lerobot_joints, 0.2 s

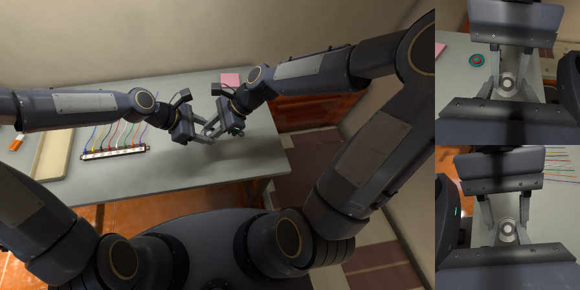R joints 2 24 11 117 22 39 -99, 392 -45 93, 0 63 -78, 100 0 -1, 34. L joints 16 38 41 116 3 25 -76, 392 -42 91, 0 -72 -69, -100 0 0, 55. Torso joints 417. Camera 38 -11 634, 49 -8 -87, -16 -99 0
{"right_j1.pos": 2.0, "right_j2.pos": 24.0, "right_j3.pos": 11.4, "right_j4.pos": 116.9, "right_j5.pos": 22.5, "right_j6.pos": 39.2, "right_j7.pos": -99.0, "right_grip.pos": 31, "left_j1.pos": 16.0, "left_j2.pos": 38.4, "left_j3.pos": 40.9, "left_j4.pos": 116.1, "left_j5.pos": 2.9, "left_j6.pos": 25.0, "left_j7.pos": -75.9, "left_grip.pos": 50, "t1.pos": 417.4}

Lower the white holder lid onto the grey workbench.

{"right_j1.pos": 2.3, "right_j2.pos": 23.4, "right_j3.pos": 11.3, "right_j4.pos": 116.9, "right_j5.pos": 22.4, "right_j6.pos": 39.8, "right_j7.pos": -99.0, "right_grip.pos": 42, "left_j1.pos": 16.2, "left_j2.pos": 38.3, "left_j3.pos": 41.0, "left_j4.pos": 116.2, "left_j5.pos": 3.0, "left_j6.pos": 25.0, "left_j7.pos": -76.0, "left_grip.pos": 40, "t1.pos": 417.5}
